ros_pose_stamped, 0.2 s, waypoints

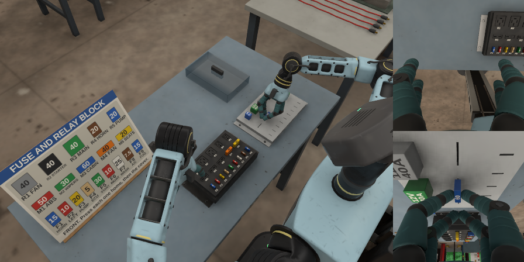R 404 -294 56, 0 47 -89, -100 1 0, 8, tips 19 -13 131, 19 11 131, -19 7 132, -19 -7 132. L 379 201 254, 0 0 -100, 0 -100 0, 112, tips 19 66 131, 19 -66 131, -19 -66 131, -19 66 131. Base. Camera 96 441 1026, 39 -42 -82, -75 -66 -2
right_pose: {position: {x: 0.4040, y: -0.2941, z: 0.0556}, orientation: {x: -0.683, y: 0.690, z: 0.169, w: 0.170}}
right_gripper: {position: 0.0075}
right_thumb: {thumb_x: 0.0187, thumb_y: -0.0127, thumb_z: 0.1312}
right_index: {index_x: 0.0186, index_y: 0.0110, index_z: 0.1313}
right_middle: {middle_x: -0.0186, middle_y: 0.0070, middle_z: 0.1315}
right_ring: {ring_x: -0.0186, ring_y: -0.0065, ring_z: 0.1316}
left_pose: {position: {x: 0.3791, y: 0.2014, z: 0.2540}, orientation: {x: -1.000, y: 0.000, z: 0.001, w: 0.001}}
left_gripper: {position: 0.1117}
left_thumb: {thumb_x: 0.0186, thumb_y: 0.0661, thumb_z: 0.1310}
left_index: {index_x: 0.0186, index_y: -0.0660, index_z: 0.1311}
left_middle: {middle_x: -0.0186, middle_y: -0.0660, middle_z: 0.1311}
left_ring: {ring_x: -0.0186, ring_y: 0.0661, ring_z: 0.1310}
base: {forward: 0.0000, left: 0.0000, turn_left: 0.000}

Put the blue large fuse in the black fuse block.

right_pose: {position: {x: 0.4048, y: -0.2737, z: 0.1112}, orientation: {x: -0.685, y: 0.690, z: 0.165, w: 0.164}}
right_gripper: {position: 0.0000}
right_thumb: {thumb_x: 0.0187, thumb_y: 0.0154, thumb_z: 0.1159}
right_index: {index_x: 0.0186, index_y: -0.0280, index_z: 0.1041}
right_middle: {middle_x: -0.0186, middle_y: -0.0270, middle_z: 0.1054}
right_ring: {ring_x: -0.0186, ring_y: 0.0289, ring_z: 0.1044}
left_pose: {position: {x: 0.3791, y: 0.2022, z: 0.2538}, orientation: {x: -1.000, y: 0.000, z: 0.000, w: 0.000}}
base: {forward: 0.0000, left: -0.0001, turn_left: 0.000}
